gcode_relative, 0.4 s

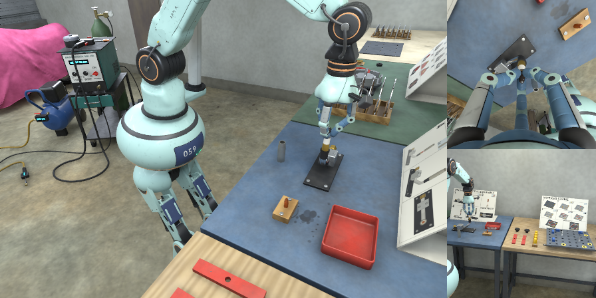R 521 57 160, 0 -1 -100, -89 -46 1, 5, tips 0 -10 146, 9 5 147, -9 5 146. Base. Camera 701 -571 518, -54 64 -55, 78 62 -4

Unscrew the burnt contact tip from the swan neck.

G91 G1 X-0.1 Y-0.1 Z0.4 A0.0 B0.1 C16.9 S0.0
M100 (index) -1.3 -1.4 -0.5
M100 (middle) 1.3 -0.3 0.2
